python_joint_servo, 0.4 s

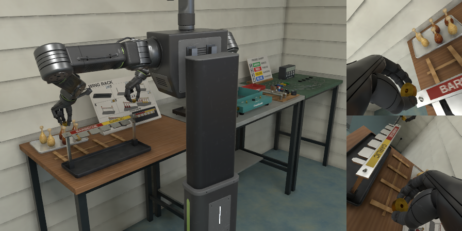R joints 52 20 -60 94 71 -72 -29, 478 38 1079, 1 -1 -100, 5 100 -1, 19, tips 14 22 104, 20 53 105, 5 54 105, -9 36 47, -18 35 43. L joints 72 108 -103 137 31 -51 78, 337 424 1077, 0 0 -100, -91 -41 0, 20, tips 14 -21 104, 20 -53 105, 5 -54 105, -9 -36 47, -18 -35 43. Torso joints 907. Base. Camera -999 740 1534, 80 -51 -32, -54 -84 -2
right.servo_j([0.915, 0.354, -1.040, 1.638, 1.244, -1.255, -0.500])
right.gripper.move(0.019)
right.move_thumb(0.014, 0.022, 0.104)
right.move_index(0.020, 0.053, 0.105)
right.move_middle(0.005, 0.054, 0.105)
right.move_ring(-0.009, 0.036, 0.047)
right.move_little(-0.018, 0.035, 0.043)
left.servo_j([1.259, 1.885, -1.793, 2.387, 0.534, -0.885, 1.366])
left.gripper.move(0.020)
left.move_thumb(0.014, -0.021, 0.104)
left.move_index(0.020, -0.053, 0.105)
left.move_middle(0.005, -0.054, 0.105)
left.move_ring(-0.009, -0.036, 0.047)
left.move_little(-0.018, -0.035, 0.043)
torso.move(0.907)
base.move(0.000, 0.000, 0.000)

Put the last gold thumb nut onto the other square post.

right.servo_j([1.093, 0.300, -1.274, 1.636, 1.580, -1.265, -0.817])
right.gripper.move(0.005)
right.move_thumb(0.015, 0.042, 0.097)
right.move_index(0.019, 0.045, 0.102)
right.move_middle(0.005, 0.044, 0.101)
right.move_ring(-0.009, 0.036, 0.046)
right.move_little(-0.018, 0.034, 0.043)
left.servo_j([1.259, 1.884, -1.794, 2.386, 0.534, -0.885, 1.367])
left.gripper.move(0.005)
left.move_thumb(0.015, -0.042, 0.097)
left.move_index(0.018, -0.042, 0.101)
left.move_middle(0.004, -0.043, 0.101)
left.move_little(-0.018, -0.034, 0.044)
